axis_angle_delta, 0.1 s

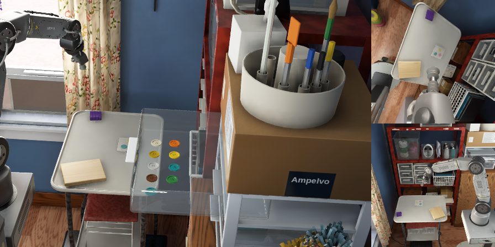R 531 -223 1121, 37 -18 -91, 56 -74 38, 40. Base. Camera -1229 -509 2063, 83 -4 -55, -1 -100 6

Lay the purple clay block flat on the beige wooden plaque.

position: 4.2 0.0 -3.6; rotation: -0.32 -0.06 0.94 6.4
